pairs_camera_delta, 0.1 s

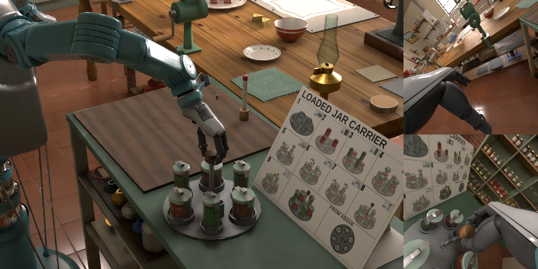R 24 52 1586, 1 85 52, 63 40 -67, 26, tips 13 26 124, 25 66 125, 7 67 125. L -538 -320 2268, 1 85 52, -55 44 -71, 96, tips 15 12 123, 21 -106 124, 4 -106 125. Base. Camera 1036, -1 -85 -52

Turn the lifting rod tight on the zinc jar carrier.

R: position x=+2 y=+0 z=+1 rotation rx=+0.3 ry=+20.5 rz=+12.5 grip=-15 thumb thumb_x=+3 thumb_y=+12 thumb_z=-3 index index_x=-2 index_y=-7 index_z=-2 middle middle_x=-1 middle_y=-6 middle_z=-2 | L: position x=+0 y=+0 z=+0 | base forward=+0 left=+0 turn_left=+0.0
